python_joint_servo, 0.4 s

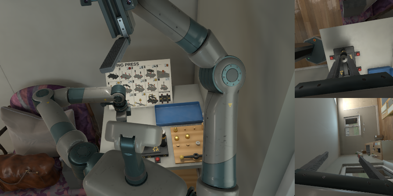R joints 144 -8 -47 63 51 87 53, -3 -6 1903, -93 -35 9, 1 -25 -97, 128. L joints 89 70 -92 129 -92 88 1, 453 359 1021, 0 0 -100, 85 53 0, 28. Torso joints 781. Base. Camera -316 -307 2119, 63 41 -66, 49 -87 -7
right.servo_j([2.507, -0.147, -0.825, 1.100, 0.891, 1.512, 0.929])
right.gripper.move(0.128)
left.servo_j([1.553, 1.214, -1.597, 2.250, -1.605, 1.538, 0.021])
left.gripper.move(0.028)
torso.move(0.781)
base.move(0.000, 0.000, 0.000)

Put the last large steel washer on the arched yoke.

right.servo_j([2.509, -0.148, -0.825, 1.098, 0.891, 1.512, 0.929])
left.servo_j([1.556, 1.219, -1.610, 2.252, -1.611, 1.531, 0.018])
left.gripper.move(0.000)
